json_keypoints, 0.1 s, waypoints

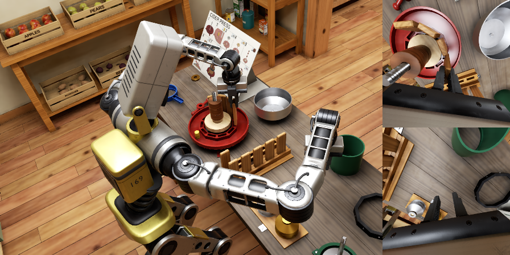R 441 -379 152, 0 1 -100, 65 -76 0, 30. L 448 42 169, 0 0 -100, 71 -71 0, 10. Base. Camera -253 -817 1139, 36 63 -69, 78 -61 -16
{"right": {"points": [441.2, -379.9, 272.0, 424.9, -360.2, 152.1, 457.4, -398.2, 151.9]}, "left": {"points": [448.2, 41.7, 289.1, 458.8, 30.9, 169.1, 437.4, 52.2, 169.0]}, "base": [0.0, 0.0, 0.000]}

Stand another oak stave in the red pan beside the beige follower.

{"right": {"points": [440.6, -380.3, 271.6, 424.3, -360.7, 151.7, 457.0, -398.4, 151.5]}, "left": {"points": [446.9, 50.1, 290.1, 453.9, 43.1, 170.1, 439.7, 57.4, 170.1]}, "base": [0.4, 0.0, 0.000]}
